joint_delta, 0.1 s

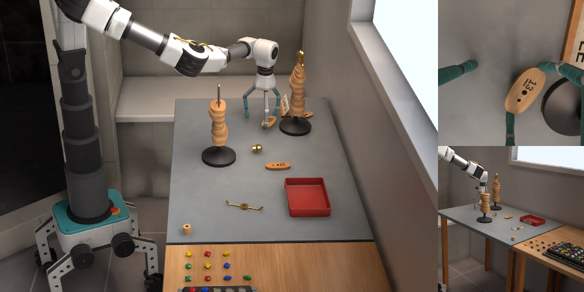R joints 58 30 -72 65 64 -79 82, 666 -257 17, 0 0 -100, 66 -75 0, 106, tips 0 -66 200, 49 26 200, -50 27 199. Torso joints 481. Base. Camera -366 -2156 1285, 34 77 -54, 91 -41 0

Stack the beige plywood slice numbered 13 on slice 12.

R507549509590510464531485t500499500i477497498m523497498 B500500500
